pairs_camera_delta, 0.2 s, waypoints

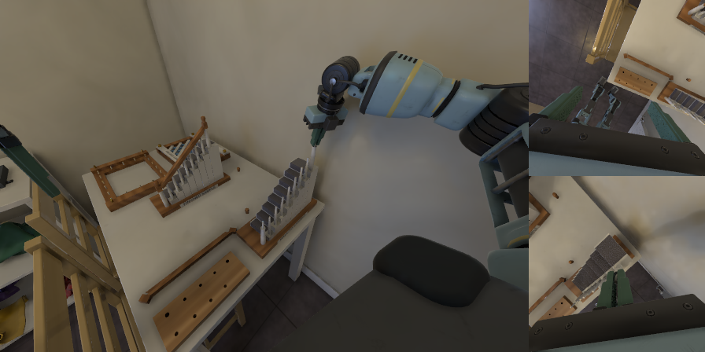R 171 -117 591, -6 61 79, 96 -18 21, 5. L -320 45 193, 0 79 61, 54 -51 66, 110. Base. Head -29 38. Camera 606, 0 -79 -62

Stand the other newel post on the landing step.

R: position x=+0 y=+4 z=+3 rotation rx=-0.1 ry=+0.0 rz=+0.0 grip=-5 | L: position x=+0 y=+0 z=+0 | base forward=+0 left=+0 turn_left=+0.0
